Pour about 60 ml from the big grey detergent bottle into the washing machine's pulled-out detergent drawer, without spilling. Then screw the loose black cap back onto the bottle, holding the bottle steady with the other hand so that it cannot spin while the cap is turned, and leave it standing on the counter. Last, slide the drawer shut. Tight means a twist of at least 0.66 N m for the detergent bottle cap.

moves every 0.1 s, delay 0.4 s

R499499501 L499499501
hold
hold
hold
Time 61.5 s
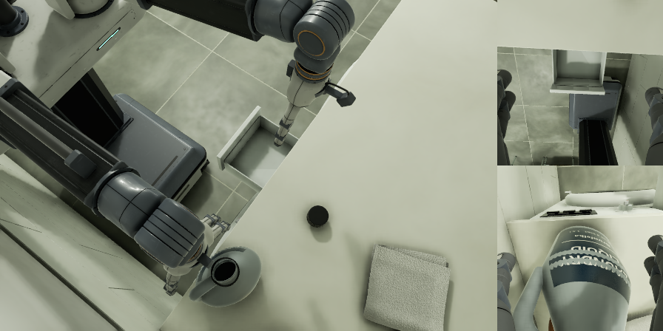C570 R477676271500600501559500581126t500425646i512574647m488574647e457620284 L526665339500600500441500419126t500575645i512426647m488426647e507612353

hold
L499498500
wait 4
Rt500496498i500504498m500504498
Rt500487492i500514493m500514493
Rt500479486i500522487m500522487
Rt500477482i500524484m500524484
hold
hold
Ri500504497m500504497
hold
Lt500497500i500504500m500504500
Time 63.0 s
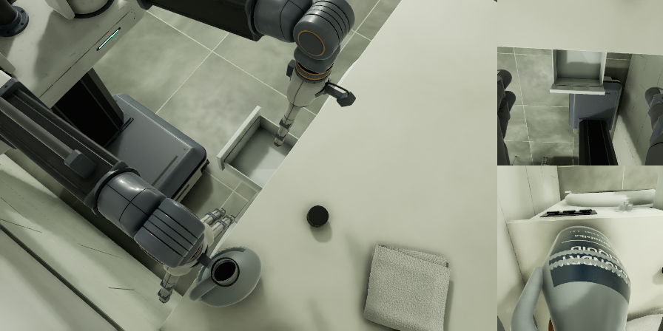C570 R477676271500600501559500581126t500406633i512593636m488593636e457620284 L526665339500600500441500419126t500575645i512426647m488426647e507612353

R499498501499500499500 L500501498499501499500t500488500i500512500m500512500
R498498502497501497500 L501504494498502498500t500488500i500512500m500512500
R497498503495502494500 L503508489496505497500t500490500i500511500m500511500
R496498504493502492500 L505512483495507496500t500493500i500511500m500511500
R495498505491503489500 L507517477493509494500t500494500i500511500m500511500
R494498507489504487500 L509521471491511493500t500494500i500511500m500511500
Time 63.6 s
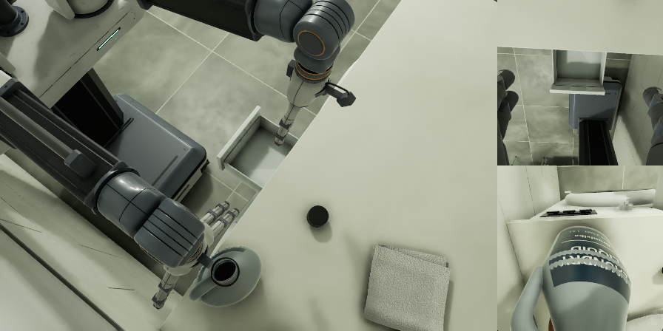C570 R477676271500600500559500581126t500398626i512603629m488603629e456620285 L526665339500600499441500419123t500571646i512431647m488431647e507612353

R494498507487505485500 L510524468489512492500t500494500i500510500m500510500
R494498508487505485500 L511525466489513491500t500493500i500504500m500504500
R495499507487504484500 L511526466489513491500t500492500i500504500m500504500
R496500506486504485500 L511526466489513491500i500500499m500500499
R499501505486504485500 L511525467489513491500t500497500i500506500m500506500
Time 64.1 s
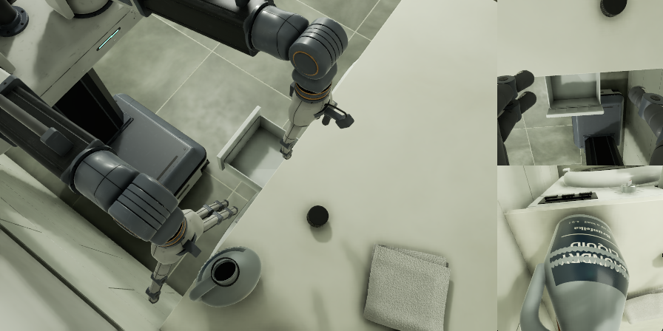C570 R475676273517597485564501577126t500398625i512603629m488603629e442623297 L531674327508599487429497430089t500556646i512450647m488450647e506622349

R501502503485504485500 L510524468489513491500t500501500i500502500m500502500
R503504501485504486500 L508520473490511492500t500497499i500501500m500501500
R505506500485504486500 L507516478492508494500t500491500i500506500m500506500
R506506499485504486500 L505511485495506496500t500498500i500499500m500499500
R507506499484504486500 L503507490496504497500t500499500
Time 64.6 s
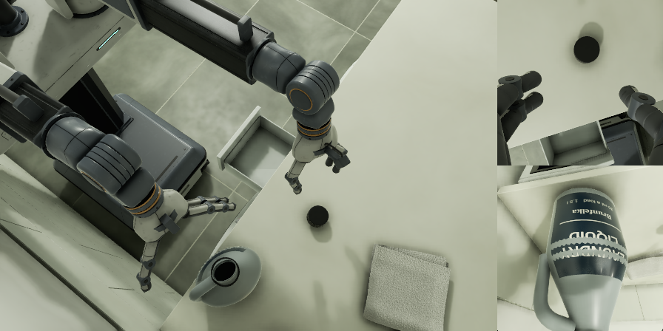C570 R474676275537585463569501572126t500398625i512603629m488603629e431629310 L536687310517593469416497446076t500548646i512455646m488455646e507634345

R507506499484504486500 L500503495t500502500
R508507499484503486500
R507507498485503487500
R507507499485503487500
R506506499487503489500
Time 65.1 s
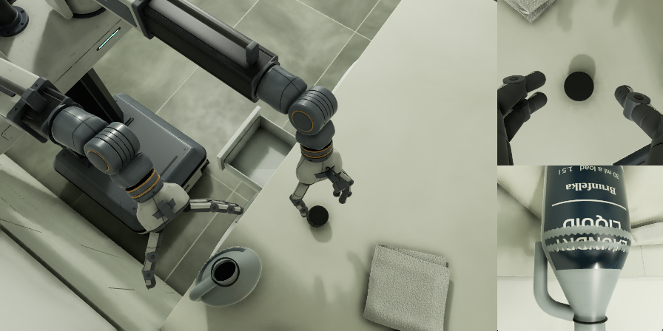C570 R478679273552561440575502566126t500398625i512603629m488603629e424643322 L540695299520587455409500459070t500544646i512458647m488458647e508644342

R506505500490502491500
R504502499493502493500
R501501499495501495500
R500499500497501497500
hold
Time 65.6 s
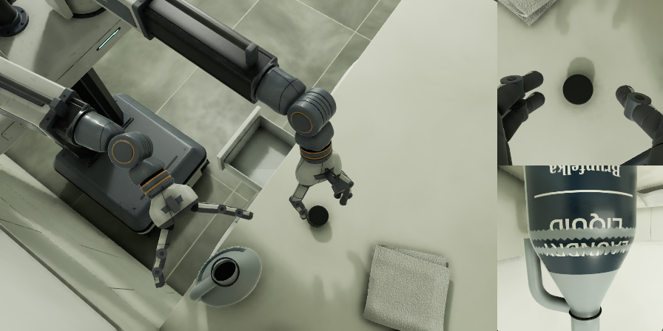C570 R482682272558531425579501562126t500398625i512603629m488603629e423660328 L540695299520587454409500459071t500545646i512456647m488456647e508644342

hold
hold
hold
hold
R498497501 L499497501
